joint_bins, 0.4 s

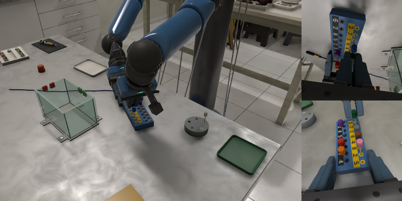R joints -34 27 38 69 -38 90, 518 228 841, 20 82 -53, 97 -24 0, 60. L joints 21 32 54 25 -103 -123, 555 298 891, -12 -49 -87, 97 -24 0, 9. Torso joints 771. Camera 855 800 1321, -48 -65 -59, -81 59 0

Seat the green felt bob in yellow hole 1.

128 128 127 128 128 128 135 128 129 124 128 131 127 0 128
